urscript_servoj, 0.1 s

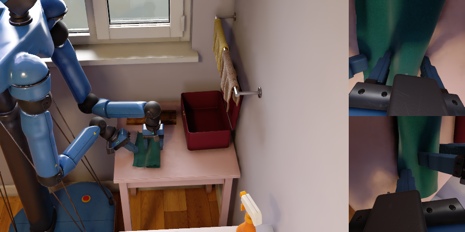R joints -59 -10 107 -37 -74 -28, 382 41 17, 68 2 -73, 73 0 68, 0. L joints -22 11 94 0 -105 110, 469 58 17, 0 -1 -100, 100 -3 0, 60. Torso joints 607. Base. Camera 495 -1392 1468, 4 75 -66, 100 -5 0
servoj([-1.0345, -0.1707, 1.8656, -0.6406, -1.2994, -0.4921]) # right
rq_move(255) # right
servoj([-0.3809, 0.1898, 1.6475, 0.0085, -1.8393, 1.9196]) # left
rq_move(93) # left
set_torso([0.607])
set_base([0.000, 0.000, 0.0000])

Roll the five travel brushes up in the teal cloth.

servoj([-1.0255, -0.1710, 1.8513, -0.6257, -1.2958, -0.4957]) # right
servoj([-0.3776, 0.1984, 1.6351, 0.0085, -1.8357, 1.9164]) # left
rq_move(99) # left
set_base([0.000, 0.000, -0.0003])
